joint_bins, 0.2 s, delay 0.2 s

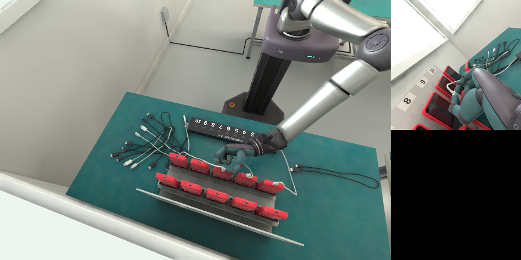R joints -27 80 -35 86 80 -51 77, 698 -152 156, 96 -27 -6, -27 -96 4, 0, tips 18 35 106, 19 56 108, 7 45 63, -10 43 56, -22 42 51. Torso joints 746. Base. Camera 855 -162 754, -42 -18 -89, -29 96 -6

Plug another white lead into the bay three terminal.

127 128 128 125 139 128 110 0 128 128 128 128 128 128 128 128 128 128 128 128 128 128 128 128 128 128 128
